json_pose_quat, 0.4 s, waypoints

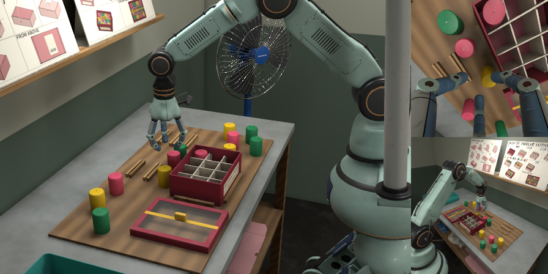R 536 134 131, -1 0 -100, -53 85 0, 44, tips 0 -30 146, 26 15 146, -26 15 146. Base. Camera -13 1304 776, 31 -85 -44, -94 -34 0
{"arm": {"position": [0.536, 0.134, 0.131], "rotation": [0.004, 0.277, -0.961, 0.001], "gripper": 0.044, "thumb": [0.000, -0.030, 0.146], "index": [0.026, 0.015, 0.146], "middle": [-0.026, 0.015, 0.146]}, "base": [0.000, 0.000, 0.000]}

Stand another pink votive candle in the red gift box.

{"arm": {"position": [0.635, 0.251, 0.113], "rotation": [-0.001, 0.139, -0.990, 0.000], "thumb": [0.000, -0.029, 0.146]}}
